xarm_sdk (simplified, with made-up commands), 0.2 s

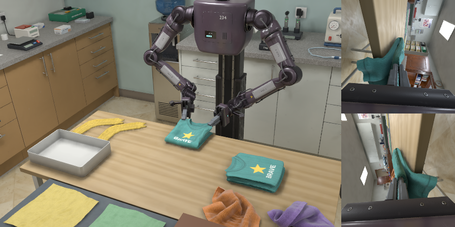R 407 -74 43, 94 30 -17, -16 -5 -99, 2. L 409 75 42, 94 -31 -17, 16 -5 99, 3. Base. Camera 1908 681 985, -77 -43 -47, -46 89 -5
right.set_servo_cartesian([407.4, -74.0, 42.7, -99.6, 0.1, -72.0])
right.set_gripper_position(19)
left.set_servo_cartesian([408.7, 75.1, 42.5, 99.5, 0.2, 71.8])
left.set_gripper_position(20)
base.move(0.0, 0.0, 0.0)

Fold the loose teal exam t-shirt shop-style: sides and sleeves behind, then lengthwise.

right.set_servo_cartesian([404.1, -74.4, 44.2, -99.6, 0.1, -72.0])
right.set_gripper_position(25)
left.set_servo_cartesian([404.9, 75.3, 43.9, 99.5, 0.1, 71.8])
left.set_gripper_position(25)
base.move(0.2, 0.0, 0.0)
